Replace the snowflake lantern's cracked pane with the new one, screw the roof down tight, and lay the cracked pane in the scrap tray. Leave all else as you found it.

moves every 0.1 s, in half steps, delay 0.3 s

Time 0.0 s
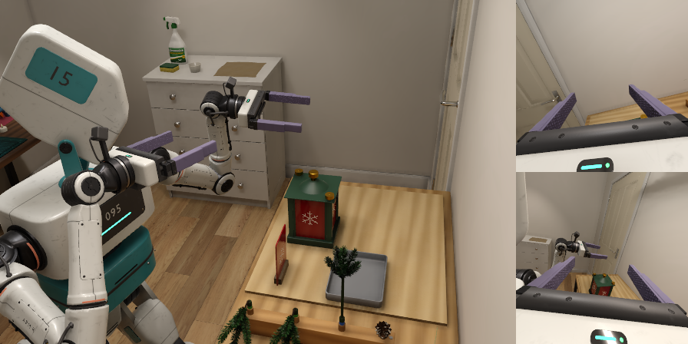C530 R454616490563507577577491437128e410671393 L522637563597507476475516404128e452705597

hold
R500496500 L500496500
R500486500e500486500 L500486500e500486500
R500474500e500474500 L500474500e498474498
R500464500e500464500 L500464500e498464498
R500456500e502454500 L500454500e502454502
R500448500e502448500 L500448500e505446507
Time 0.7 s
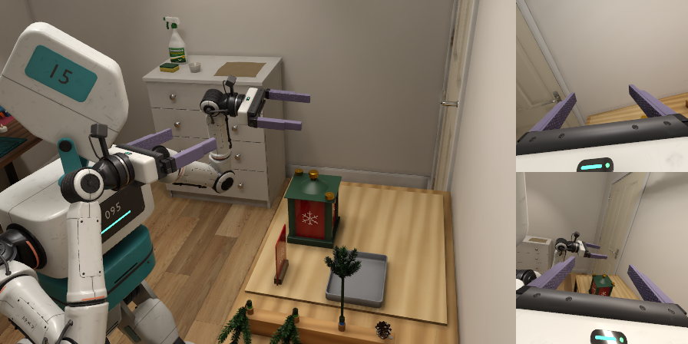C530 R455613490563507577577491437128e410670393 L522634563597507476475516404128e452703598

R500452500e502454500 L500454500e503454505
R500460500e500460500 L500460500e502460500
R500462500e500462500 L500462500e500462500
R500464500e500464500 L500464500e498464498
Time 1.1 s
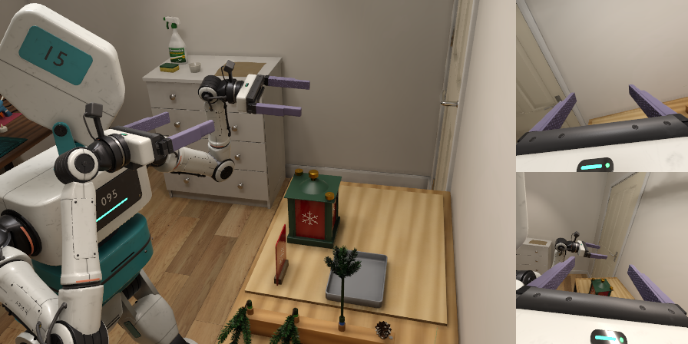C530 R454603490563507577577491437128e410660393 L522624563597507476475516404128e453693598

R500460500e500460500 L500460500e500460500
R500460500e500460500 L500460500e500460500
R500462500e500462500 L500462500e500462500
R500464500e500464500 L500464500e498466498
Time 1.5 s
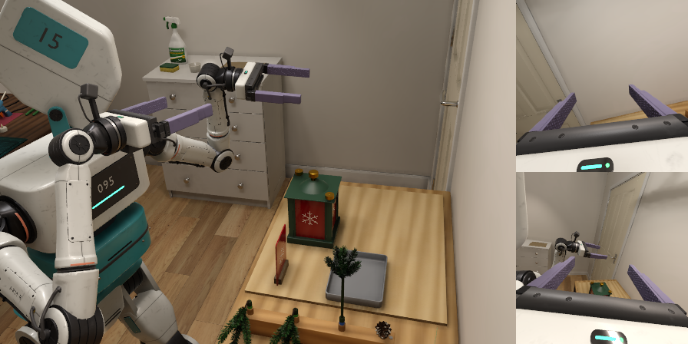C530 R455594490563507577577491437128e410651394 L522615563597507476475515404128e453684598

R500462500e500462500 L500462500e498462498
R500460500e500460500 L500458500e500460500
R500462500e498462500 L500462500e498462498
R500472500e496470497 L500472500e493474493
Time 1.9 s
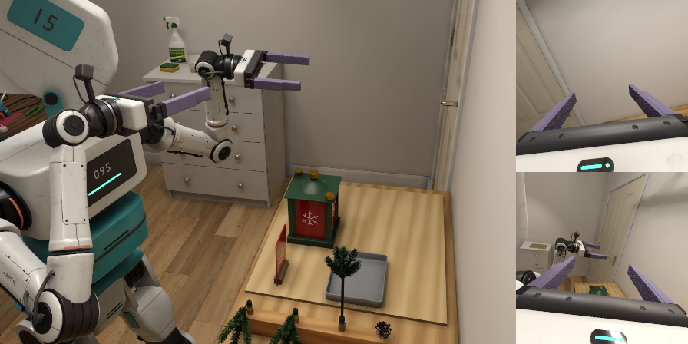C530 R455585490563507577577491437128e410642394 L522606563597507476475516404128e453675598

R500486500 L500486500e493488493
hold
hold
hold
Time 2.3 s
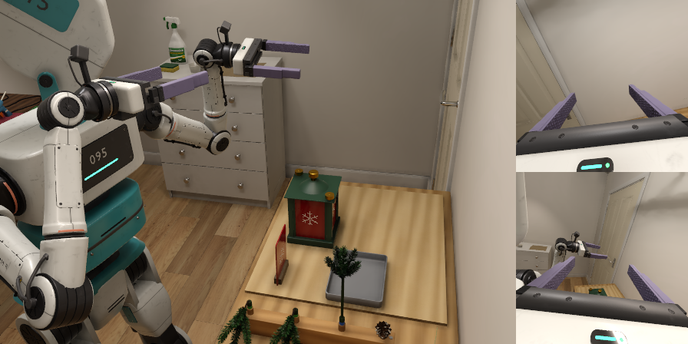C530 R454578490563507577577491437128e410634393 L522599563597507476475516404128e452668598

hold
hold
B501500504
B503500514
B505500529
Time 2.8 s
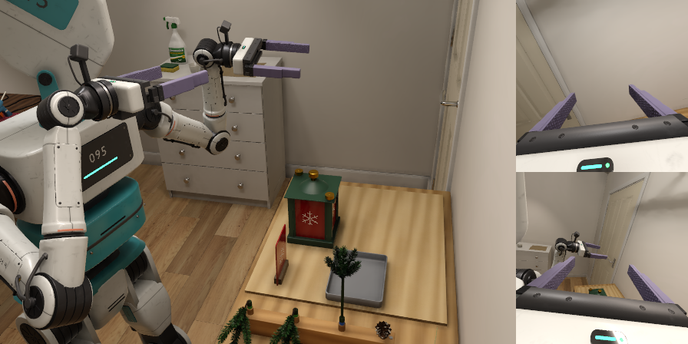C530 R455578490563507577577491437128e410634393 L522599563597507476475516404128e452667597

R502500502 L500500502 B508500544
L499500504 B510501555
R500500502 B512501563
R500500502 L500500502 B513501568
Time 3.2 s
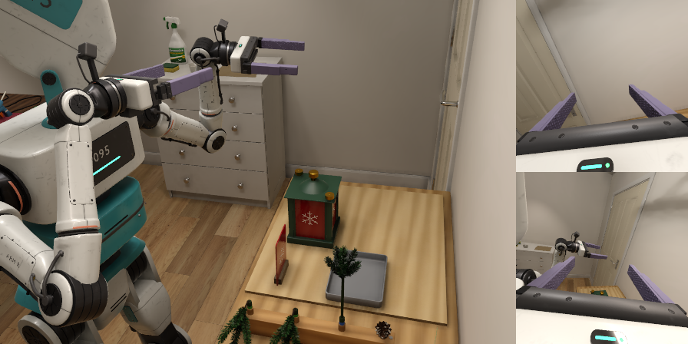C530 R457578494558507581581491442128e416634395 L519599572598507482481516403128e448667600

B513501569
B512501565
B511500558
L500500500 B509500549
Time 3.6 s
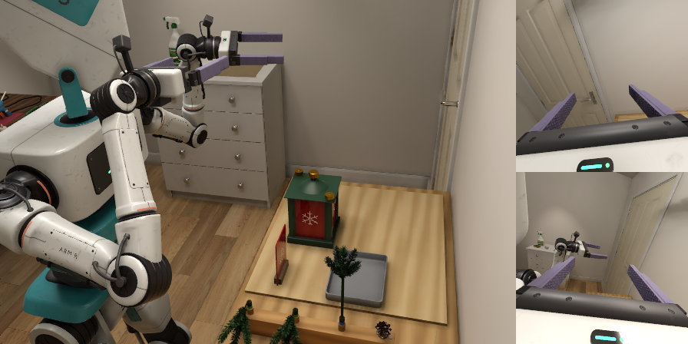C530 R461578510541507591591491460128e440634403 L507599598600507502501515401128e433667611

B507500536
B504500521
R500500498 L502500498
L503498496
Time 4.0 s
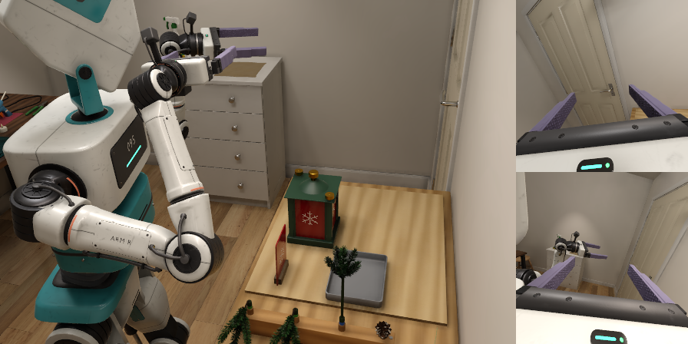C530 R463578523525507597597491476128e462634415 L493599618598507518517516403128e417667618

hold
L500500500
hold
hold
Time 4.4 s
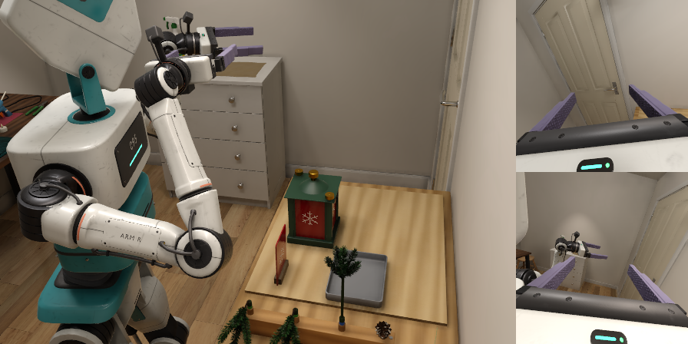C530 R463578524523507597597491478128e466634418 L491599620598507521519516403128e413667620

hold
Le511502495
Le528506488
Le537508483
hold
Le513502496
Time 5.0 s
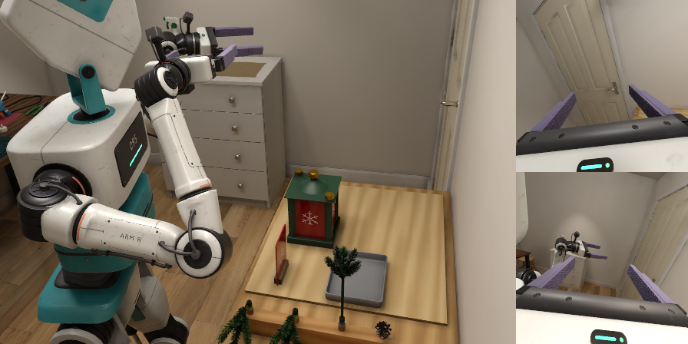C530 R463578524523507597597491478128e466634418 L491599620598507521520516403128e414667619

hold
hold
hold
hold
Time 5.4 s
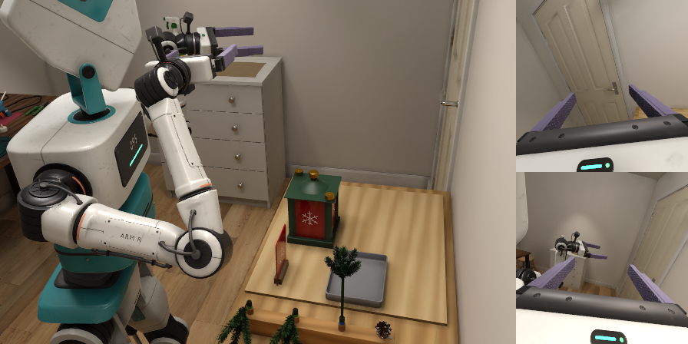C530 R463578524523507597597491478128e466634418 L491599620598507521519516403128e420669617

L516514472515514506460
L535528440531528510460
L550542416543540512460
L558550401553550512500
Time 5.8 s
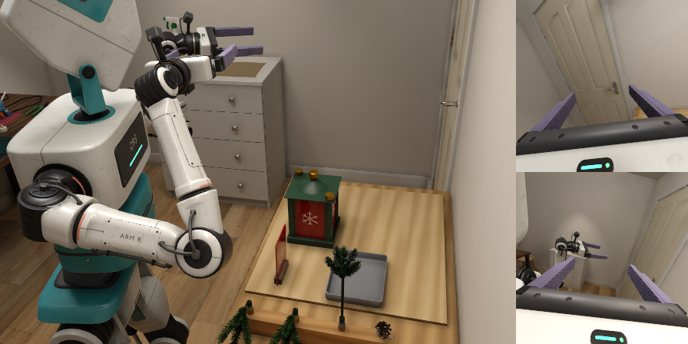C530 R463578524523507597597491478128e466634418 L492599619598507520518517403128e420669617

L560550393556556506500
L558552391556560502460
L558552393555560496460e506492503
L556552393552560491460e518488503
